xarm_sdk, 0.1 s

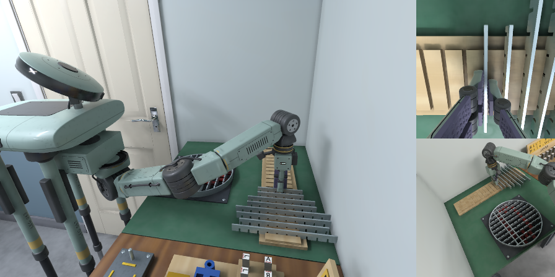R 841 76 925, 0 0 -100, 1 -100 0, 3. Base. Camera 786 -651 1444, -24 88 -41, 97 23 -7
arm.set_servo_cartesian([840.8, 76.0, 924.7, 179.7, 0.0, 0.5])
arm.set_gripper_position(25)
base.move(0.0, 0.0, 0.0)

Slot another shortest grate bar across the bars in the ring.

arm.set_servo_cartesian([840.0, 76.6, 941.7, 179.8, -0.1, 0.4])
arm.set_gripper_position(0)
